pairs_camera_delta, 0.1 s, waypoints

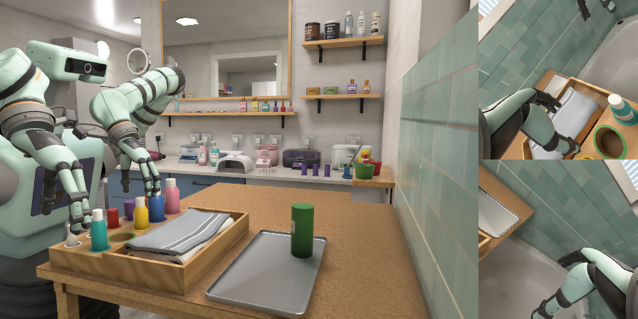R -230 72 427, 0 99 13, 79 8 -60, 81, tips 13 -11 103, 18 89 104, 4 90 106. L -218 66 704, 0 99 14, -86 -7 51, 63, tips 12 -1 105, 19 -77 106, 3 -75 106. Base. Camera 307, 0 -99 -14

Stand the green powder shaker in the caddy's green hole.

R: position x=+0 y=+0 z=+0 rotation rx=+0.4 ry=+0.4 rz=-0.1 thumb thumb_x=+0 thumb_y=+0 thumb_z=+1 index index_x=+0 index_y=+0 index_z=+0 middle middle_x=+0 middle_y=+0 middle_z=+0 | L: position x=+30 y=+0 z=+0 rotation rx=-0.1 ry=+0.1 rz=-0.2 grip=+4 thumb thumb_x=+0 thumb_y=+2 thumb_z=+0 index index_x=-1 index_y=-3 index_z=-1 middle middle_x=+0 middle_y=-3 middle_z=+0 | base forward=+0 left=-1 turn_left=+0.0
